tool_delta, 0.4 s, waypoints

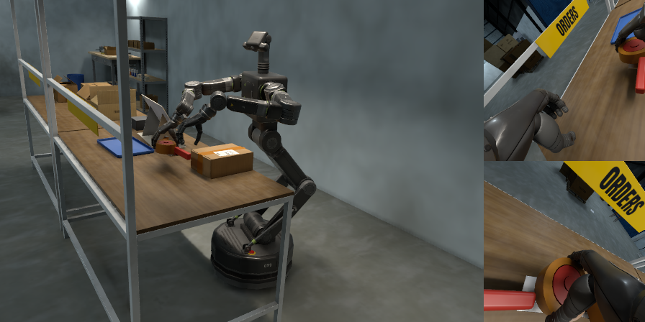R -368 595 1916, 0 100 0, -96 0 -28, 96, tips 15 -15 121, 22 103 124, 4 102 127, -13 102 122, -28 104 103. L -202 470 1596, -8 100 0, 100 8 -2, 39, tips 15 -20 124, 21 -75 125, 4 -74 125, -12 -75 122, -27 -77 109. Base. Camera 1491, 2 32 95, 100 -5 0

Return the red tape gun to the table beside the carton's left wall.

R500508573499500504492t497510502i498486503m501484500r500499500l500500500 L500500500t500501500m500500500r499499500l500500500 B500500500
